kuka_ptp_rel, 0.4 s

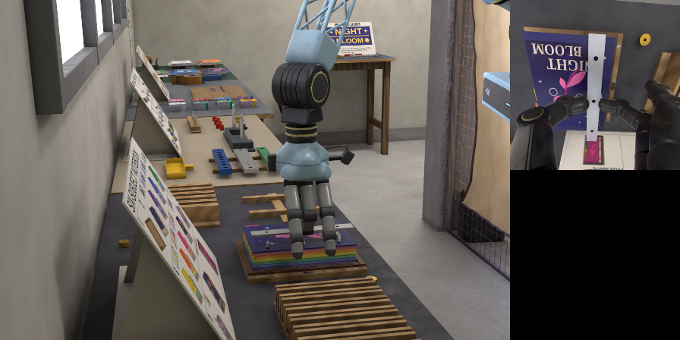R joints -19 49 20 103 -28 33 -48, 607 375 83, 0 1 -100, -26 97 1, 14, tips 0 -22 158, 30 95 176, 0 16 160, -30 95 176. Torso joints 588. Camera 561 1594 526, 11 -96 -26, -99 -10 -2

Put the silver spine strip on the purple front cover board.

PTP_REL {A1 -0.84, A2 0.58, A3 -0.16, A4 -0.62, A5 -0.01, A6 0.01, A7 0.58}
GRIP(0.0)
